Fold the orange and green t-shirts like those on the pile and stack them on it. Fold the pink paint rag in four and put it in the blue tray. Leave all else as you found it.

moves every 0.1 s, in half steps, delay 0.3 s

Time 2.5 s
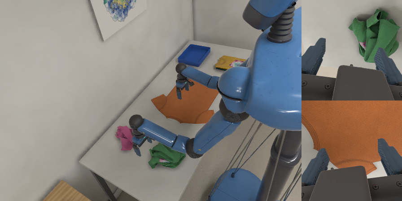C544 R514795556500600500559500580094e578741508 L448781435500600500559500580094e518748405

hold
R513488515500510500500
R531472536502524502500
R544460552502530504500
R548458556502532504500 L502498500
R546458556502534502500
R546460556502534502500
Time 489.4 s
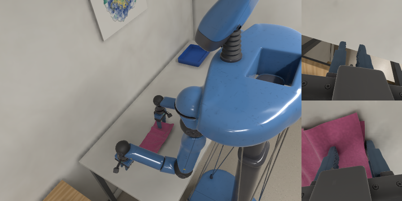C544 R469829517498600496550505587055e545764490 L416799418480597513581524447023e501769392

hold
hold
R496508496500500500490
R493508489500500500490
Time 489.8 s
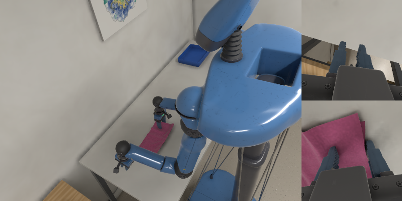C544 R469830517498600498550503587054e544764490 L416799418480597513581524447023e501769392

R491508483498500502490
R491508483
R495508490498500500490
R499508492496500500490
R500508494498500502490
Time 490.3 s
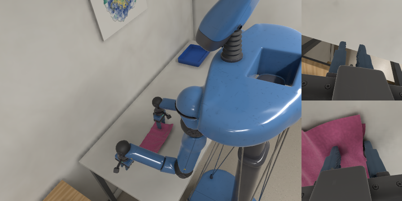C544 R468830515498600497550503587045e544764490 L417799418480597513581524447023e501769392

R500508496
R500508496498500500495
hold
hold
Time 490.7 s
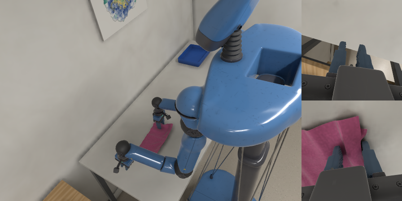C544 R467830514497600497550504587035e544764490 L416799418480597513581524447023e501769392

hold
R500508494498500500490
R497508490498500502490
R497508490498500502490
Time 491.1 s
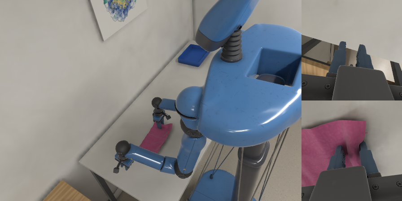C544 R467830514498600496550505587031e543764490 L416799418480597513581524447023e501769392

R497508490496500500490
R497508490498500500494
R497508490498500500494
hold
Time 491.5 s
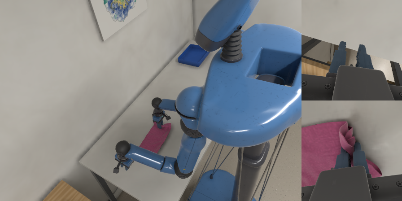C544 R466830512496600494550507586011e543764490 L416799418480597513581524447023e501769392

hold
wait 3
R502492498498500500500
R502476496496500502500
R500466496496500504500
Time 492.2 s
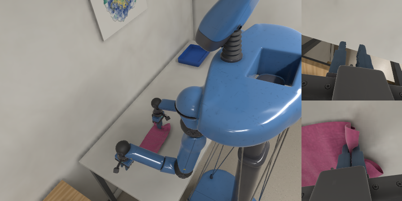C544 R465830511496600494550507586007e543764490 L416799418480597513581524447023e501769392

R500466496496500504500
R500466494494500504500
R497464492492500503500
R495464490492500503500
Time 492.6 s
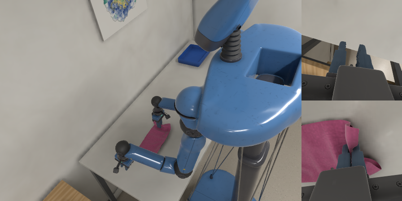C544 R465824511494599491550511586007e544764489 L416799418480597513581523447023e501769392

R495468490494500504500
R498482494
R500494498
hold
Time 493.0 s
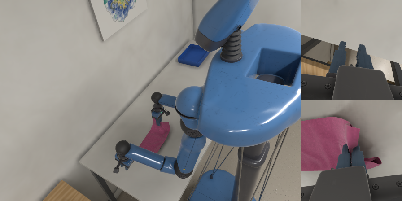C544 R465817509492599486549517585007e545764490 L416799418480597513581524447023e501769392

hold
R495488490
R490476479502500498500
R488472475504500498500
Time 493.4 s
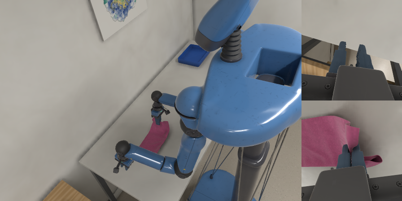C544 R465815508491598485549518585007e545764490 L416799418480597513581523447023e501769392

R488474475504500498500
R486478473504500496500
R484482471504500496500
R484486471506500496500
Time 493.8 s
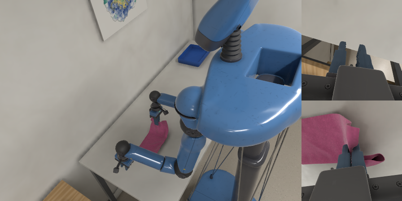C544 R462810503492599487550515586007e542764488 L416799418480597513581523447023e501769392

R484490469508500495500
R484492469508500495500
R482492469508500497500
R484500469508500495500
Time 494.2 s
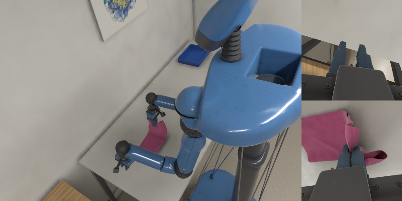C544 R459806497496600492550509586007e538762486 L416799418480597513581523447023e501769392

R484504469508500495500
R484506469510500495500
R484508471511500493500
R484510471511500493500
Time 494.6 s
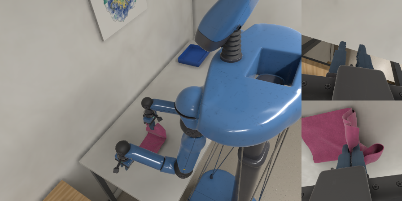C544 R455806490499600499550501586007e534760483 L416799418480597513581523447023e501769392

R484516471510500495500
R486520475512500495500
R488520475513500493500
R488520475510500495500
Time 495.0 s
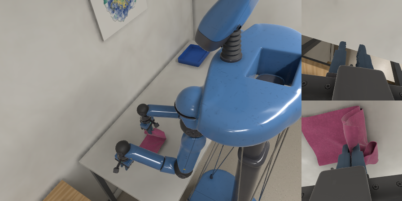C544 R451809483505600507550491586007e528757478 L416799418480597513581523447023e501769392

R488522475510500495500
R490526479513500493500
R489528481513500493500
R491530483513500493500
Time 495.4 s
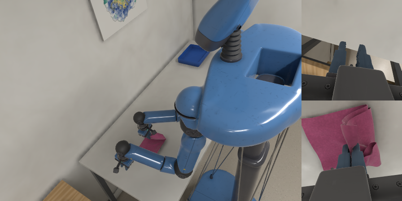C544 R448814478510598516549481585007e522753474 L416799418480597513581523447023e501769392

R493528485510500495500
R497516492506500496500
hold
R500500500
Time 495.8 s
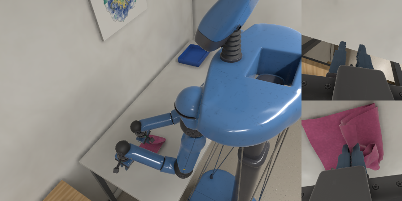C544 R446821474515596526548470582007e515747470 L416799418480597513581523447023e501769392

hold
R502502500498500502500
R500510496492500505500
R496520494485500509500
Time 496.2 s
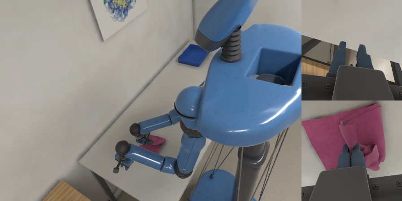C544 R446821473516595526548469582007e514745469 L416799418480597513581523447023e501769392

R494524494481500511500
R496522494481500511500
R498512496487500507500
R500504498
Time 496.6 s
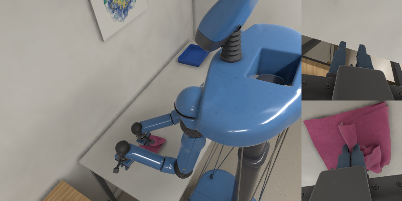C544 R446825472510598517549480585007e517749471 L416799418480597513581523447023e501769392

hold
hold
R495502492494500504534
R491502485487500507500
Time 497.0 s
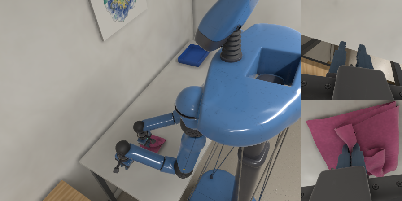C544 R445827472507599512550487586007e519750473 L416799418480597513581524447023e501769392

R491502485483500509500
R491502485485500509500
R497500490492500505500
hold
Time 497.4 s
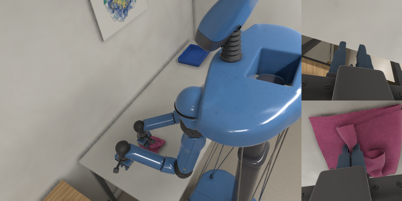C544 R444827469503600504550495586007e520751474 L416799418480597513581523447023e501769392

hold
hold
hold
hold
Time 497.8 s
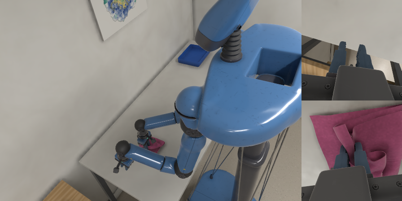C544 R443827468500600500550500586029e521752474 L416799418480597513581523447023e501769392

R500500498498500502500
R507498492496494502500
R513498485494488504500
R517498481494486504500
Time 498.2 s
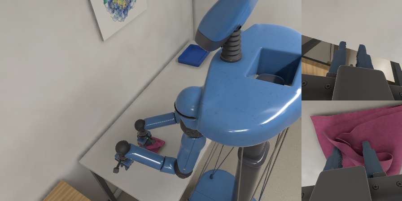C544 R443827468500600499550501586041e521752474 L416799418480597513581523447023e501769392

R517498481494484504500
R514498479494484504500
R510498477494484502500
R506498474494484502500
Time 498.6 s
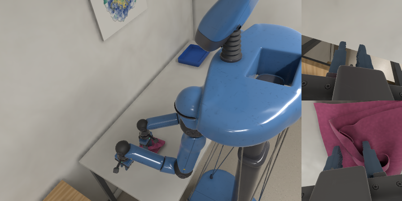C544 R446827464497600495541506591041e527756474 L416799418480597513581523447023e501769392

R502498476494484502500
R504498476492484501500
R504498476494486502500
R503498484496492502500
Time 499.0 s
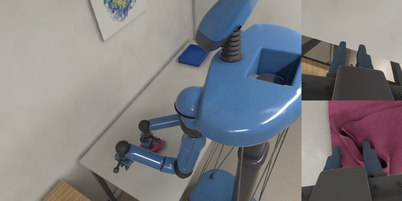C544 R448826459497599490529511595041e528757473 L416799418480597513581523447023e501769392

hold
hold
hold
hold
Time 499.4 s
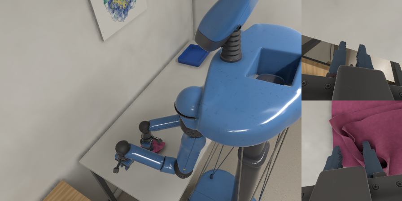C544 R448826455497599486522515596041e529757473 L416799418480597513581523447023e501769392

R497500512502504500500
R496498524504508500500
R496496526504512498500
R496494526504512498500
R494486526504510498500
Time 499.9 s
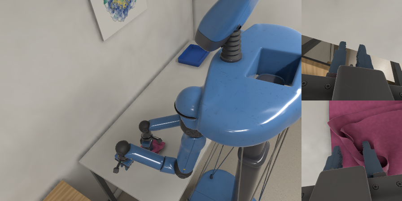C544 R448826458496599487525513596041e529757474 L416799418480597513581523447023e501769392

R494478522504510498500
R495468518504510498500
R495460516504510498500
R497452512
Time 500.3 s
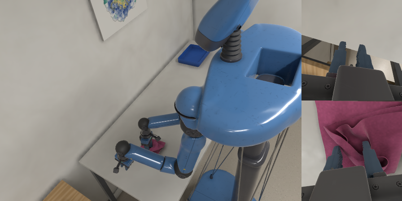C544 R447823463497600491534510594041e528757475 L416799418480597513581523447023e501769392

R497444508502504500500
R500440504
R500442500
R500464500
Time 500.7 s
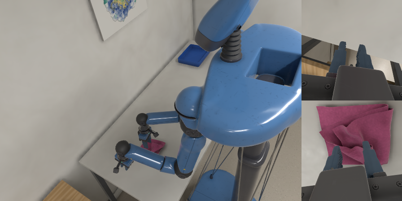C544 R446813466497600493539508592041e527757475 L416799418480597513581523447023e501769392

R500488500
hold
hold
R508502505490490501496
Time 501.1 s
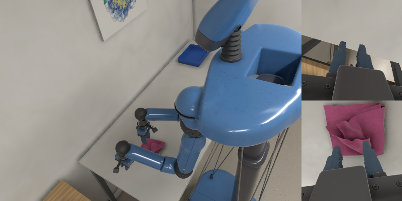C544 R446805466497600493539508592041e527756475 L416799418480597513581523447023e501769392

R515506511482482505500
R517508515477478506500
R517508515478478504500
R517508515478478504500
R517508515477478506500
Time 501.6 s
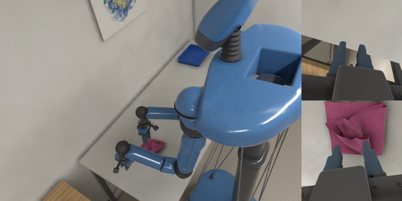C544 R448806468496599484530517594039e530758479 L416799418480597513581523447023e501769392

R517506513477480506500
R515506513478480504500
R511516511474486502500
R506524506472494502500
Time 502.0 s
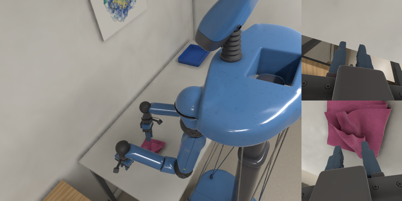C544 R452807471496594466513534593037e534760483 L416799418480597513581523447023e501769392

R502528502470498502500
R500530502470500502500
R500532502470500502500
R502528502472500502500
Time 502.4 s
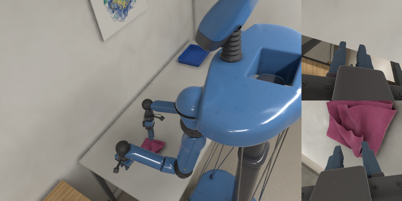C544 R454811473497585447504553585037e533759488 L416799418480597513581524447023e501769392

R500516502482502501500
hold
hold
hold
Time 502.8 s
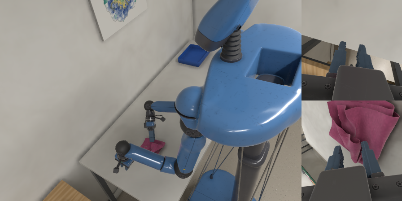C544 R454818474497571430504570571037e530757492 L416799418480597513581523447023e501769392

R502508498
R500516496
R498518496
R500518496
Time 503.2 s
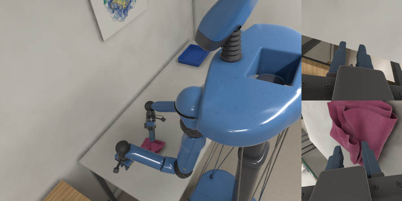C544 R454818473496571429504571570037e530757492 L416799418480597513581524447023e501769392

R501516490
R499512486
R499506484
R499502482
